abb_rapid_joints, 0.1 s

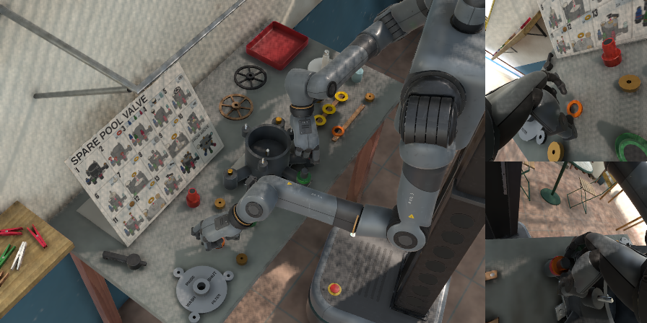R joints 25 28 -63 112 56 -76 -49, 335 33 54, 7 -14 -99, -49 85 -16, 17, tips 17 23 108, 26 68 109, 6 45 65, -13 42 58. L joints -14 12 -2 103 -9 -58 37, 467 378 25, 1 -1 -100, -86 -50 0, 29, tips 17 -15 108, 27 -77 109, 6 -44 75, -13 -40 67. Torso joints 769. Camera 127 1063 1407, 22 -55 -80, -93 -37 0
T_ROB_R: MoveAbsJ [25.1,28.3,-62.9,111.8,55.7,-76.5,-48.7], vmax, fine, tool0;
T_ROB_R: g_MoveTo 16.9;
T_ROB_R: Set_thumb [16.7,23.2,107.9];
T_ROB_R: Set_index [25.9,68.3,108.9];
T_ROB_R: Set_middle [5.6,44.9,65.4];
T_ROB_R: Set_ring [-13.5,42.3,58.3];
T_ROB_L: MoveAbsJ [-13.8,12.5,-2.2,103.2,-8.7,-57.8,37.5], vmax, fine, tool0;
T_ROB_L: g_MoveTo 28.6;
T_ROB_L: Set_thumb [16.9,-15.4,108.3];
T_ROB_L: Set_index [26.7,-77.1,109.1];
T_ROB_L: Set_middle [5.6,-43.7,75.0];
T_ROB_L: Set_ring [-13.1,-40.0,66.5];
Set_torso [769.0];

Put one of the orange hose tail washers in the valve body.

T_ROB_R: MoveAbsJ [25.1,28.2,-62.9,111.7,55.6,-76.4,-48.8], vmax, fine, tool0;
T_ROB_R: g_MoveTo 17.8;
T_ROB_R: Set_thumb [16.7,22.2,107.9];
T_ROB_R: Set_index [25.9,69.3,108.9];
T_ROB_R: Set_middle [5.6,45.0,65.3];
T_ROB_R: Set_ring [-13.3,42.4,58.2];
T_ROB_L: MoveAbsJ [-13.8,12.0,-2.4,100.8,-9.5,-55.5,38.0], vmax, fine, tool0;
T_ROB_L: g_MoveTo 28.7;
T_ROB_L: Set_thumb [16.8,-15.2,108.2];
T_ROB_L: Set_index [26.3,-77.3,109.1];
T_ROB_L: Set_middle [5.6,-43.8,75.2];
T_ROB_L: Set_ring [-13.1,-40.2,66.4];
